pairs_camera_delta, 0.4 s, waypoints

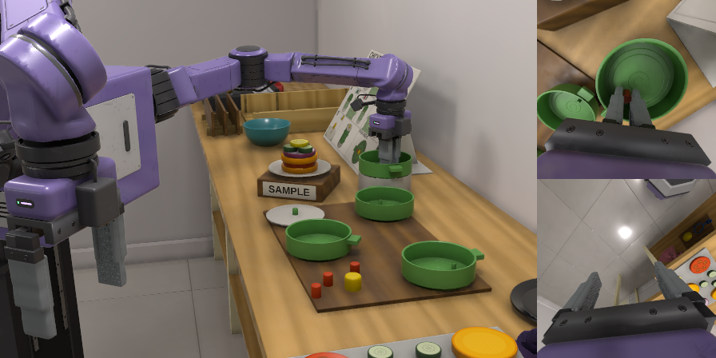R -176 108 639, 3 95 31, 40 -29 87, 94. L 279 -33 1597, 3 95 31, 75 -23 62, 16. Base. Camera 543, -3 -95 -31

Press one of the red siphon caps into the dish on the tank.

R: position x=+1 y=+1 z=+1 | L: position x=+0 y=+2 z=+1 rotation rx=-0.2 ry=-0.4 rz=-0.1 grip=+15 | base forward=+0 left=+0 turn_left=+0.0
